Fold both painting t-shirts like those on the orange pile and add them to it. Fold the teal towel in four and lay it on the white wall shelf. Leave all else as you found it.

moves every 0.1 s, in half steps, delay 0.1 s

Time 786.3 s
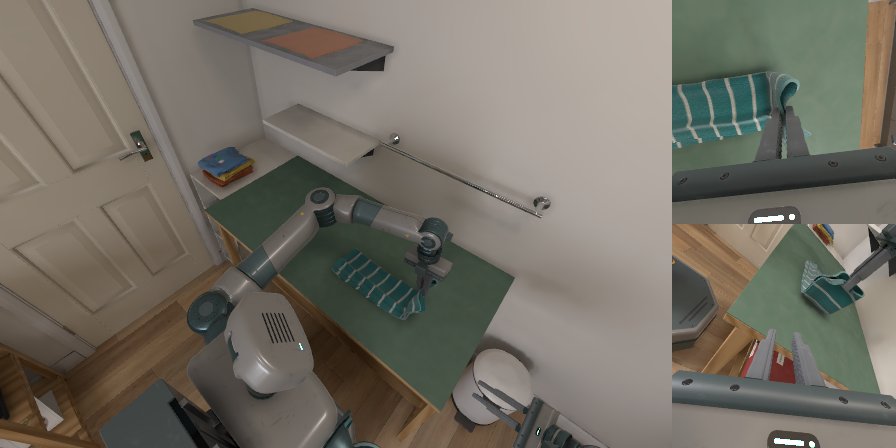C547 R607731309445547569547449572026e603682189 L579718377511599491574486435007e494661418

L485490511496500496500
L472480523493500493500
L460472533491500490500
L457470536489500488500
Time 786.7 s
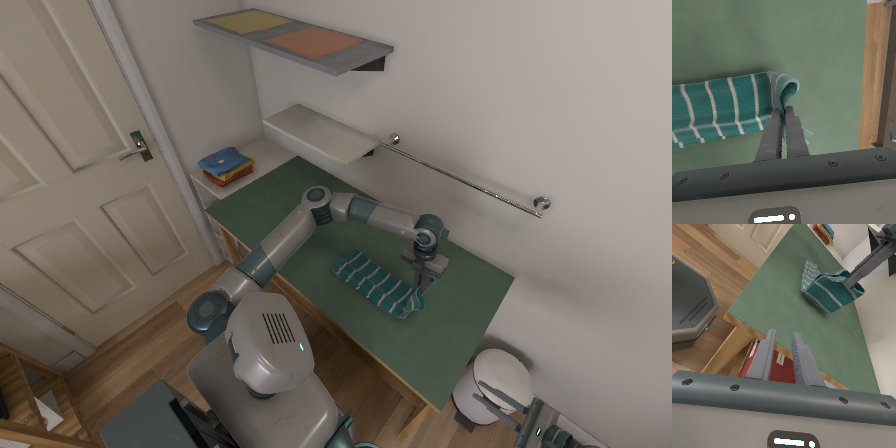C547 R607731309445547569547449572026e603682189 L575716381514598488574482435007e489662423

L459472535489500488500
L459472535489500488500e433506539
L456478535489500488500e430512539
L454484536489500488500e429514537
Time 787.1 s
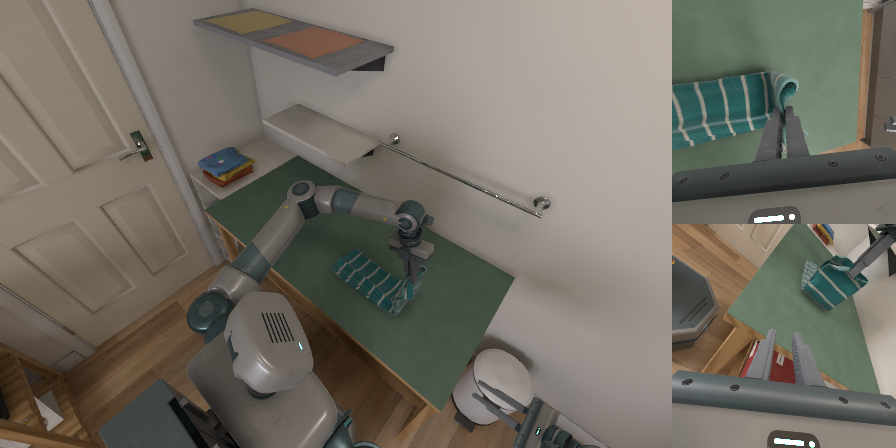C547 R607731309445547569547449572026e603682189 L568711387521596482572473436007e477663430

L453490537489500488500
L454492539489500488500
L456492537489500488500
L454494536488500489500
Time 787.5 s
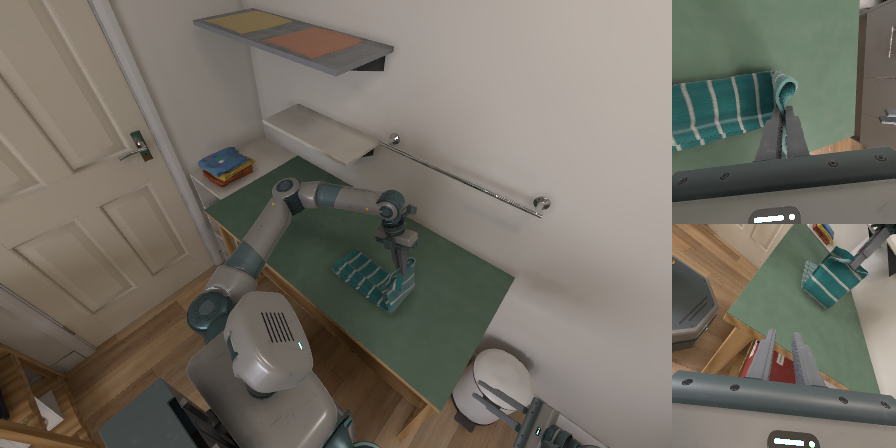C547 R607731309445547569547449572026e603682189 L561710393528593476570463439007e464666436

L451500539486500488500
L448508541487500485500
L447516545487500485500
L448516544485500484500
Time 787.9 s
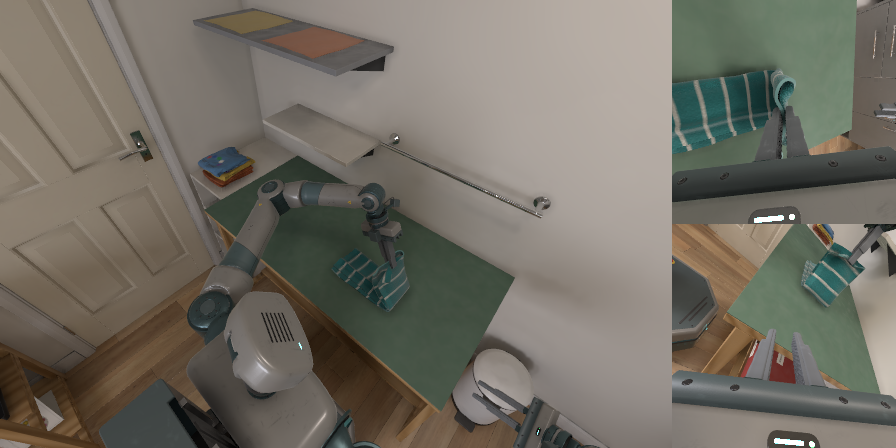C547 R607731309445547569547449572026e603682189 L553711400535588469567453442007e449673441

L448516544485500484500
L448518541485500484500
L450524540487500485500
L453530537487500485500
